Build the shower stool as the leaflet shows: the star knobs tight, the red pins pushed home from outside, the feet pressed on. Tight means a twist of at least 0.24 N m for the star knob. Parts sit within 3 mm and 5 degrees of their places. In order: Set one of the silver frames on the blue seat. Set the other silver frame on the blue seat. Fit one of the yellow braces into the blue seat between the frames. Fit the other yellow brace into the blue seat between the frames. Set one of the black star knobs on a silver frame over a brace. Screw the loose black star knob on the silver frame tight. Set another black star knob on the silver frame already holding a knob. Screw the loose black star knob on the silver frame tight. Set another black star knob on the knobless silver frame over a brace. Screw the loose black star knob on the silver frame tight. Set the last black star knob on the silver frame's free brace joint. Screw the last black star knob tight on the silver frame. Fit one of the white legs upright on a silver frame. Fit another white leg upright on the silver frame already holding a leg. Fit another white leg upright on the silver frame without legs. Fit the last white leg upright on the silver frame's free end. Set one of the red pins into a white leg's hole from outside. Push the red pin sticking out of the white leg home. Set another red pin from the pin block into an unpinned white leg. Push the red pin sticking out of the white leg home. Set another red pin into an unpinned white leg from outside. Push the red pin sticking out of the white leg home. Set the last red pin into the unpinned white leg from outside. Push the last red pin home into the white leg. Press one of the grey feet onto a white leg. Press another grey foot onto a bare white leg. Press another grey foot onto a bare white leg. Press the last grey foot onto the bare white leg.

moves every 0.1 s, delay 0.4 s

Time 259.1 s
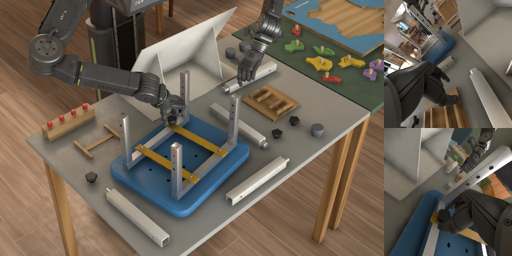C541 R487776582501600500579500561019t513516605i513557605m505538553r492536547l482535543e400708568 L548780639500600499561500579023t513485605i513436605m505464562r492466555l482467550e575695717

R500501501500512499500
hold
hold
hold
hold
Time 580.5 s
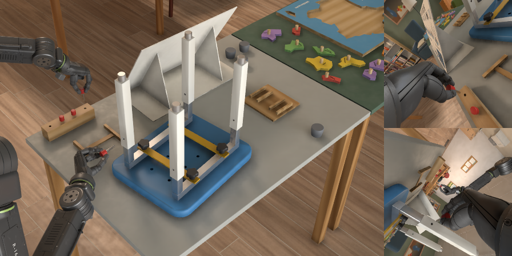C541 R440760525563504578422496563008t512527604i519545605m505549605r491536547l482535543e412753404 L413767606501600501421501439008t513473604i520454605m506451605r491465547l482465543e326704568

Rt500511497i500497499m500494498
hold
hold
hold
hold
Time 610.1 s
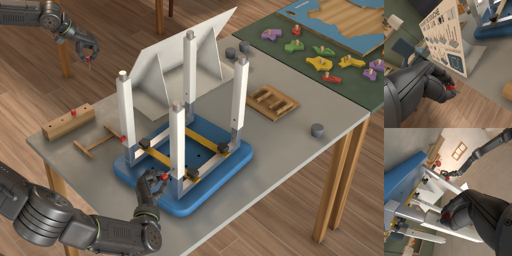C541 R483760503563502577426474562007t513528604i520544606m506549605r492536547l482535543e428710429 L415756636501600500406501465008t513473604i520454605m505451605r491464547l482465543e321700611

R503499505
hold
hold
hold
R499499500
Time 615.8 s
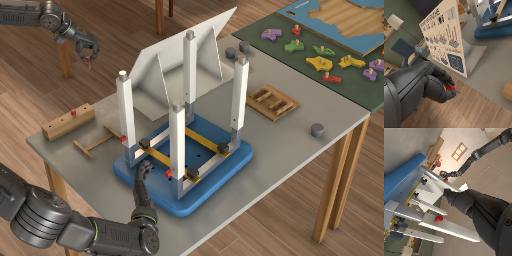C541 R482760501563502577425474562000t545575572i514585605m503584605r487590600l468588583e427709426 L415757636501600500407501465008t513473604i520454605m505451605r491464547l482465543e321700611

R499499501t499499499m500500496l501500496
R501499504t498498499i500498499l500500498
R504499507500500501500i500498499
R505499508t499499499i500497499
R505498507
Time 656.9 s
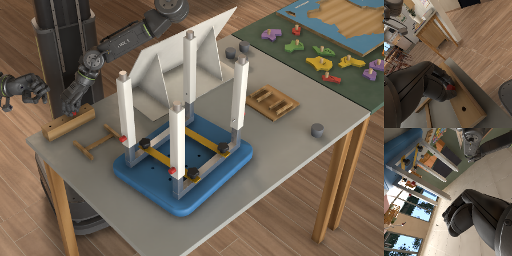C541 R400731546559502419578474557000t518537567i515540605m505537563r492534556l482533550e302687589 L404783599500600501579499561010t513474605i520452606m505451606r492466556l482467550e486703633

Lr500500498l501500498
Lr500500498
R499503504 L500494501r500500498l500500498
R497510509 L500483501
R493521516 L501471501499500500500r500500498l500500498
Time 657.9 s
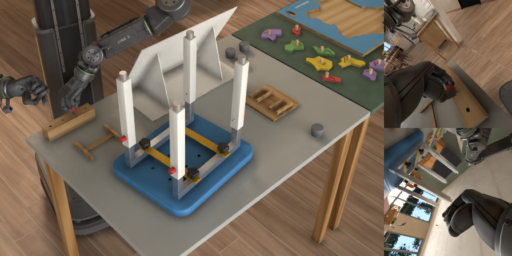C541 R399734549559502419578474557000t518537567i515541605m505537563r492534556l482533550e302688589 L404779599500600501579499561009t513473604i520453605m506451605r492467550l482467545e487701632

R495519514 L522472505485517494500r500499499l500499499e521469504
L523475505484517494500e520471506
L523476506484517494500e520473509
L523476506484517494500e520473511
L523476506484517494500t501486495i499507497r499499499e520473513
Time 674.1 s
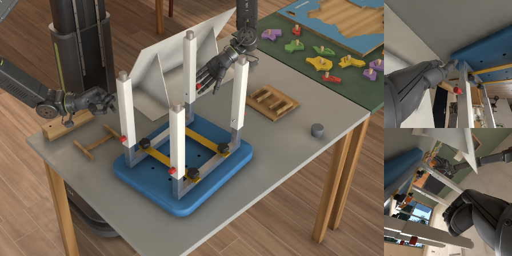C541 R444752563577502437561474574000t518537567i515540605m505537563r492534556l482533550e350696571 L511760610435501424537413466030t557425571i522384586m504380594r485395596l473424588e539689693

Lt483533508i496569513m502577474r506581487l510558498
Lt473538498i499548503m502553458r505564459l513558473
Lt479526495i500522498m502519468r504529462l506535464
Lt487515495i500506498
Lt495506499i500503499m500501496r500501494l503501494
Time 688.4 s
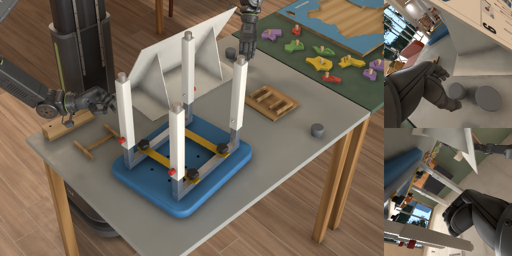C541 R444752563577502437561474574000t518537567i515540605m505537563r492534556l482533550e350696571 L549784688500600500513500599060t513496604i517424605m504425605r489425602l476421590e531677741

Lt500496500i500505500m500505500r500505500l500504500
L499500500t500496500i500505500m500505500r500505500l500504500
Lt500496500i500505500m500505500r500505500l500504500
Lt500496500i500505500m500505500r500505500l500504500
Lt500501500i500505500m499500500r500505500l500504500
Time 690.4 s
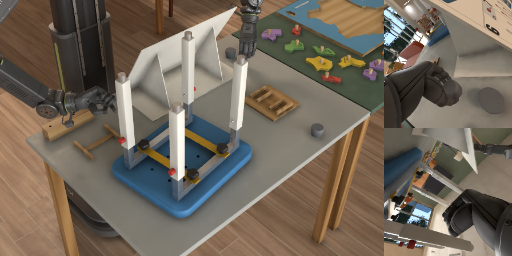C541 R444752563577502437561474574000t518537567i515540605m505537563r492534556l482533550e350697571 L549781686500600500515500599035t513485604i518437605m503437605r490443602l477441592e531676741

L503448451498510503500
L503449451498510503500
L503449451498510503500
L503449451498510503500
L503448451498510503500
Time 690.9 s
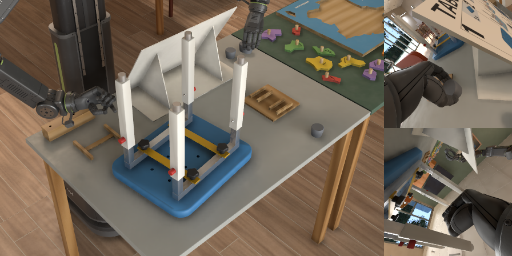C541 R444752563577502437561474574000t518537567i515540605m505537563r492534556l482533550e350696571 L551760667496600498528503596035t513484604i518437605m503437605r490443602l477441592e533671740

L502449450498509503500
L501449450498509502500t501486498i499508499
L500451449498508502500t501489498i499507499m500505499e511485454
L497452447499507501500e508481453
L494455445
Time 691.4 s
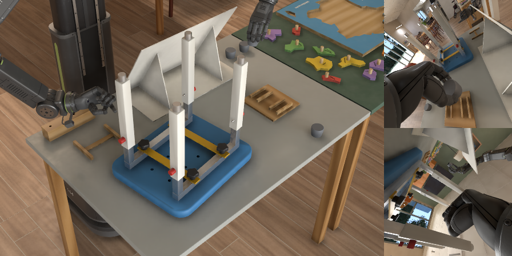C541 R444752563577502437561474574000t518537567i515540605m505537563r492534556l482533550e350696571 L553738646491600497541506591034t513484604i518437605m504437605r490443602l477441592e538667729

L490458443500502499500t501487498i499508499
L486462442500500498500t501485497i499509498m500506498
L482466441500498497500t501483496i500510498
L480469440500496497500i500510498
L478470440500494496500
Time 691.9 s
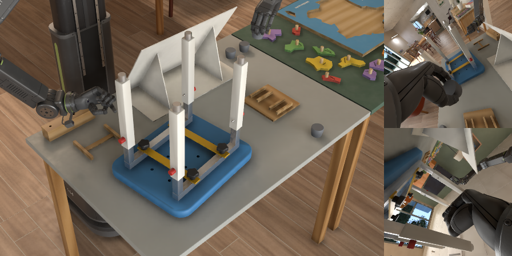C541 R444752563577502437562474574000t518537567i515540605m505537563r492534556l482533550e350696571 L553718624488599496551509585035t513485604i518437605m503437605r490443602l477441592e543661710

L477471440501493496500
L476472439501493496500
L477473440501493496500
L477475442501494496500
L480481448500494496500
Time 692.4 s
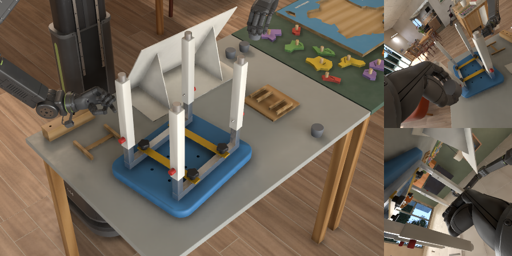C541 R444752563577502437562474574000t518537567i515540605m505537563r492534556l482533550e350696571 L547703598492600497549506587034t513484604i518438605m503437605r490443602l477441592e542653689

L483491457500495496500
L488503470500496497500
L494513484
L498514495t500486498i499508499m501506499
L500510501t500489498i499507499m501505499
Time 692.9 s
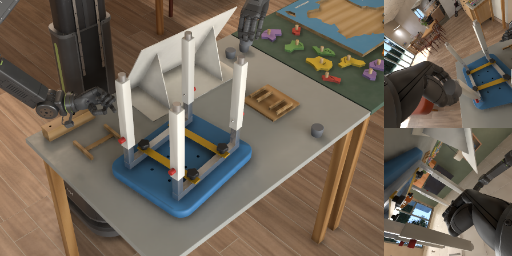C541 R444752563577502437562474574000t518537567i515540605m505537563r492534556l482533550e350696571 L538692573497600499541502591034t513484604i518438605m503437605r490443602l477441592e532647665

hold
hold
hold
hold
hold
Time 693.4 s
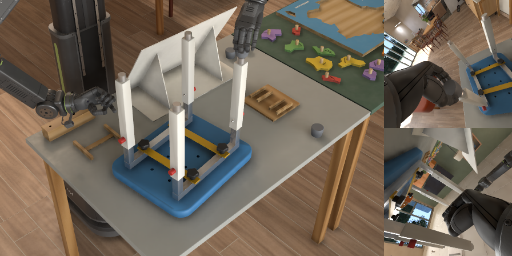C541 R444752563577502437561474574000t518537567i515540605m505537563r492534556l482533550e350696571 L535696564500600500538500593035t513485604i517437605m503437605r490443602l477441592e528648657

L501499502
L501499503
hold
hold
hold
L500501503499500500500
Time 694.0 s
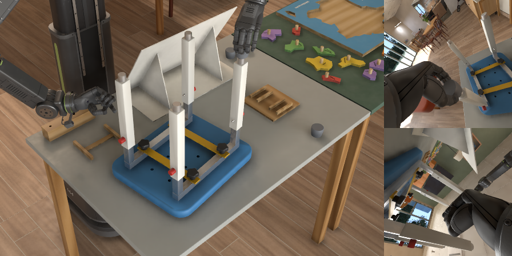C541 R444752563577502437561474574000t518537567i515540605m505537563r492534556l482533550e350696571 L535696564500600500538500593035t513485604i517437605m504437605r490443602l477441592e528649657

L499504504
L499506505
L499506504
L500505503
L500505502
hold
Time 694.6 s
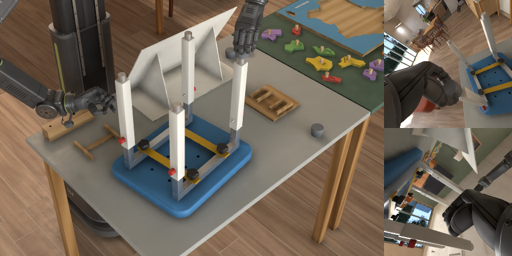C541 R444752563577502437561474574000t518537567i515540605m505537563r492534556l482533550e350696571 L535697565500600499538501593035t513485604i517437605m504437605r490443602l477441592e528649658

hold
hold
hold
L500500502t500479495i500512497m500508498
L500501502t502467489i500519495m500511497
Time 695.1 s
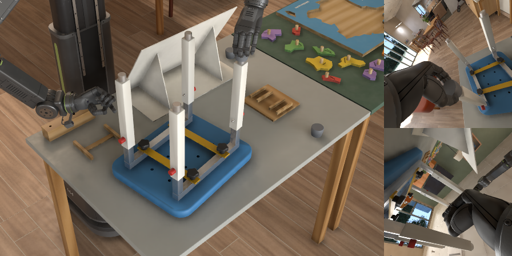C541 R444752563577502437561474574000t518537567i515540605m505537563r492534556l482533550e350696571 L535699565500600499538501593035t513485604i517437605m504437605r490443602l477441592e529650659

L500503502t503464486i500520494m500512496
L500505502t504463486i499522494m501514496r500502500l500502500
L500507502m501515496
L500509502
L500509502i499523493
L500510502
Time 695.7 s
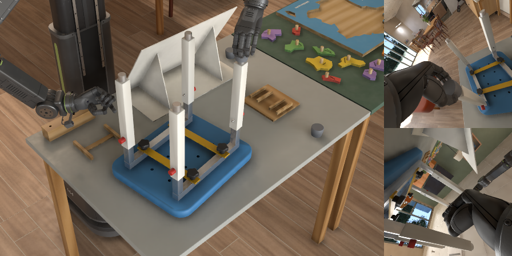C541 R444752563577502437561474574000t518537567i515540605m505537563r492534556l482533550e350696571 L535700565500600499538501593033t512483604i518438605m503437605r490443602l477441592e529650659

L500512501t505460481i499525491m501516494
L500513501t506456478i499528490m501518494
L501513501t507453473i498530488m501519493
Lt507452473i497528489m500518494
hold
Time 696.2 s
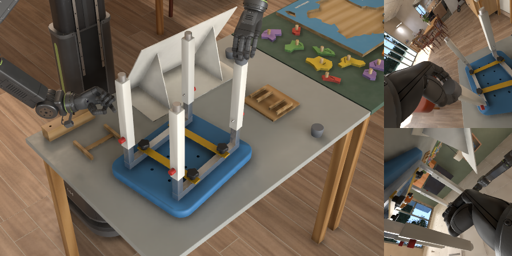C541 R444752563577502437561474574000t518537567i515540605m505537563r492534556l482533550e350696571 L535702565500600498538502593033t512483604i518438605m503437606r489445602l477443592e529651659

Li491525490
hold
hold
L502506500i496528490r501508498
L501502501500500501500
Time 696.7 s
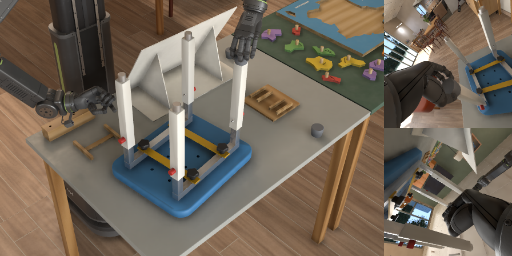C541 R444752564577502437561474574000t518537567i515540605m505537563r492534556l482533550e350697571 L535703566500600498537502593030t512481604i526441605m503436605r489444602l477443592e529652658

L501499501
L499496502i488520492r501505498
hold
hold
Li492524490m503521493r502508497
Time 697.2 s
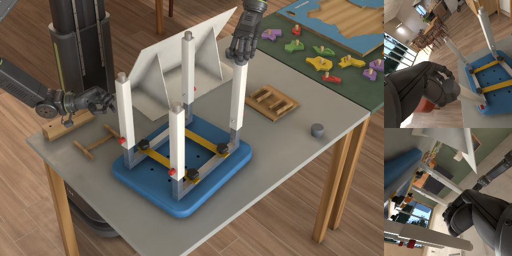C541 R444752563577502437561474574000t518537567i515540605m505537563r492534556l482533550e350697571 L535703566500600498538502593028t512481604i529444604m502436605r489445602l477443592e529652659

hold
hold
Lt504474491i497514496m502511497r501504499
Lt500499500i502501500m500500501r500499500
Lt500501500i502500500m500499500l500499500
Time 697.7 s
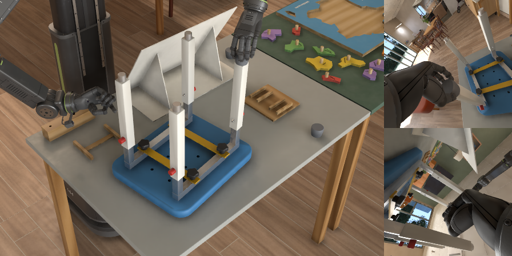C541 R444752563577502437561474574000t518537567i515540605m505537563r492534556l482533550e350696571 L535702566499600498538502592029t510480604i524441605m500435606r488443602l477443592e530651660

Lt500501500i500499500m500498500r500498500l500498500
Lt500501499i500498499m500498499r500498500l500497500
L500499502t500501500i500498500m500497500r500497500l500496500
Lt501509500i499492500m501493500r501490500l500490500
Lt502512500i497489500m502490499r501486499l500486500
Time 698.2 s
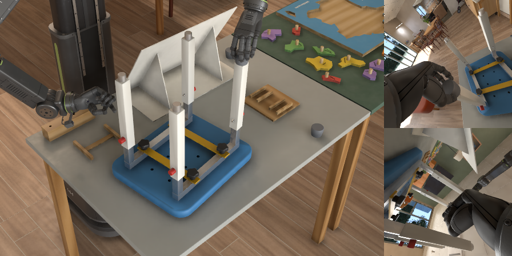C541 R444752563577502437561474574000t518537567i515540605m505537563r492534556l482533550e350696571 L535702566499600498538502593034t510483604i524439606m500433606r487442603l477443592e530651660

Lt502509500i496492500m503494499r501489499
Li496496500m502499500r501495500
Li497499500m501503500r501499500l500498500
Lm501504500
Lt500500501
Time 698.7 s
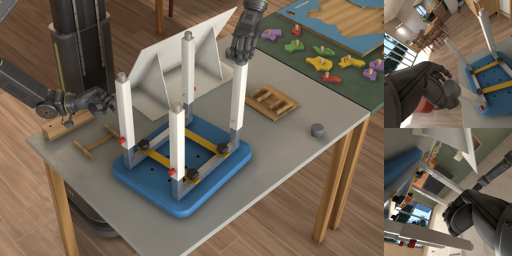C541 R444752563577502437561474574000t518537567i515540605m505537563r492534556l482533550e350696571 L535702566499600498538502593053t511492604i522429605m501424605r488430602l477429592e530651660

hold
hold
L500488502t500505500i500495500m500495500r500494500l500495498
L498477503t500507500i500492500m500492500r500492500l500492497
L490465509499501501500
L479461516499502502500
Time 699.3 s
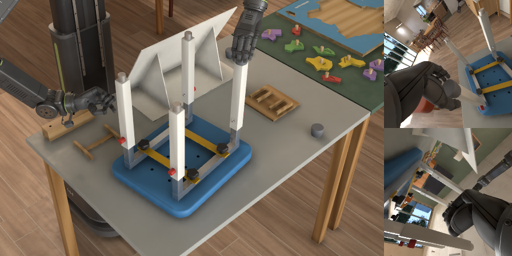C541 R444752563577502437561474574000t518537567i515540605m505537563r492534556l482533550e350696571 L535702566499600498538502593055t512495605i518427605m504427605r489427602l477426592e530651660

L466463526498503504500
L456469533498504505500
L449473538498505506500
L447476540498505506500e506475536
L447477543499505507500e505478536
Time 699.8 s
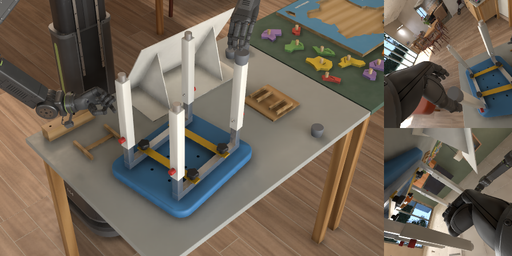C541 R444752563577502437561474574000t518537567i515541605m505537563r492534556l482533550e350696571 L530691568498600497539503592069t512502605i518420605m504420605r489419602l477418589e530646663

L451480546499505507500
L463489553500505507500
L480499559500504506500
L502512560501502505500
L521522557502500503500
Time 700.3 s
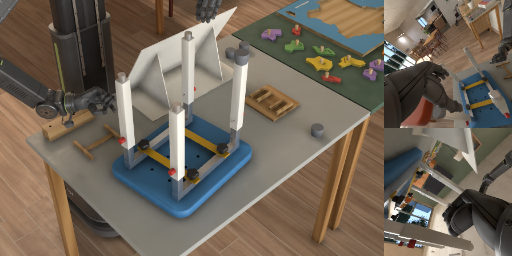C541 R444752563578502437561474574000t518537567i515540605m505537563r492534556l482533550e350696571 L509680584490599494544509589070t512502605i518419605m504420605r489419602l477418589e533634678

L535529551503499502500
L542532547503499501500
L544534544504498501500
L545534544
L545535544503498500500
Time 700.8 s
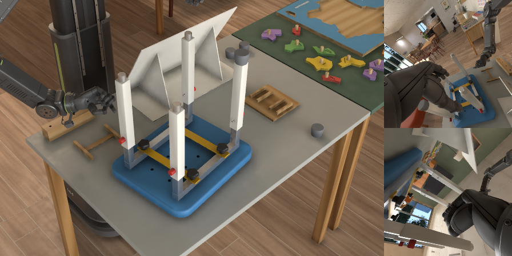C541 R444752563578502437561474574000t518537567i515540605m505537563r492534556l482533550e350696571 L506682607484599495546512588070t512502605i518419605m504420605r489419602l477418589e538635699

L545534544503498499500
L545534544504498499500
L545534543504498499500
L545534543503498499500
L545534543503498500500
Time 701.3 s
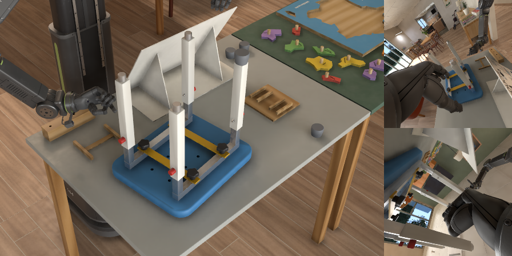C541 R444752563578502437561474574000t518537567i515540605m505537563r492534556l482533550e350696571 L524696625483598498544510589070t512502605i518419605m504420605r489419602l477418589e540648718

L544534543503498500500
L544533543503498499500
L544533543503498499500e497508507
L545533543504498499500
L545533542504498499500
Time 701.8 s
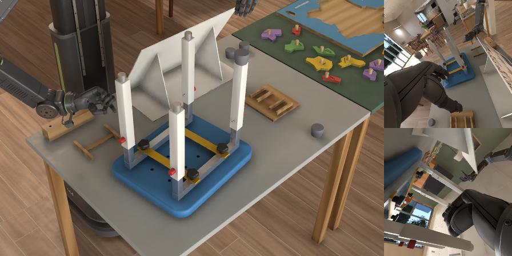C541 R444752563577502437561474574000t518537567i515540605m505537563r492534556l482533550e350696571 L543711643483599501541506591070t512502605i518419605m504420605r489419602l477418589e537658731

L545533542503498499500
L544533542503498499500
L544533542503498499500
L543534542503498499500
L541535542503498498500
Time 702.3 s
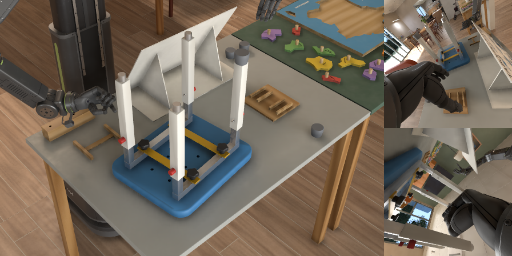C541 R444752563577502437561474574000t518537567i515540605m505537563r492534556l482533550e350696571 L562725662483598505538502592070t512502605i518419605m504420605r489419602l477418589e536662735

L533538544502500498500
L520541545501502497500
L496543541500505496500
L473542535499507494500
L453537527497509494500
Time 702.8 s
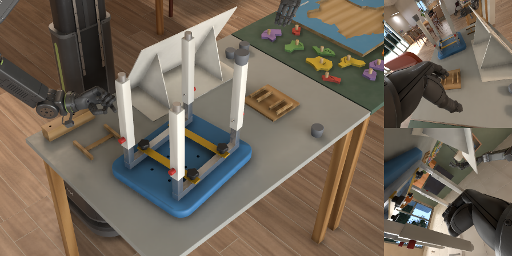C541 R444752563577502437561474574000t518537567i515540605m505537563r492534556l482533550e350696571 L580740680483598508535499594070t512502605i518419605m504420605r489419602l477418589e538667729

L442531520496510494500
L437528516495510495500
L435527513495510495500
L436527512495510495500
L438527512496510495500
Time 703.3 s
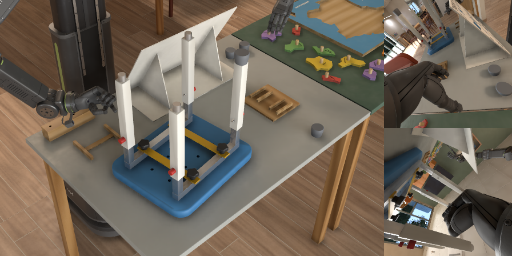C541 R445752563577502437561474574000t518537567i515540605m505537563r492534556l482533550e350696571 L577756695489599508542497591070t512502605i518419605m504420605r489419602l477418589e536672733

L446528511496509496500
L456529509497507497500
L471529506
L485526503499502499500
L494518501499501500500
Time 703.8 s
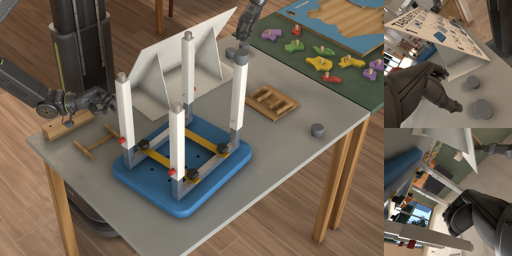C541 R444752563577502437561474574000t518537567i515540605m505537563r492534556l482533550e350696571 L548770701498600502556499583070t512502605i518419605m504420605r489419602l477418589e527671748

hold
hold
hold
hold
hold
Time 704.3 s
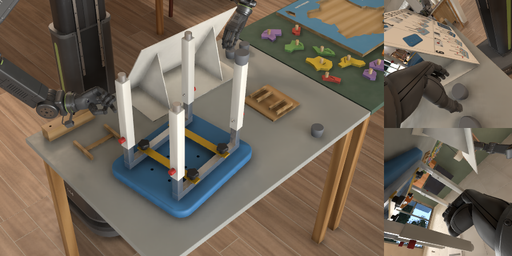C541 R445752563577502437561474574000t518537567i515540605m505537563r492534556l482533550e350697571 L539781702500600500560500580070t512502605i518419605m504420605r489419602l477418589e528673746

hold
hold
L499499499
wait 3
L499504500t501499500i500502500m500503500r500503500l500502501
L499508501501500500500t501496500i500505500m500505500r500505500l500504502
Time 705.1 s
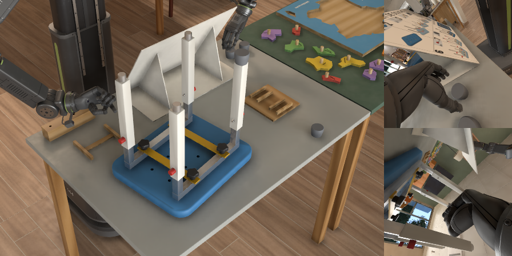C541 R444752563577502437561474574000t518537567i515540605m505537563r492534556l482533550e350696571 L539781702500600499560500580070t512502605i518419605m504420605r489419602l477418589e529674746

L499513501m500505500r500505500
L499514501t500496500i500505500m500505500r500505500l500504502
L499514501500501500500t500496500i500505500m500505500r500505500l500505501
L499513501i500505500m500505500r500505500
L499512500t500497500i500505500m500505500r500505500l500506500
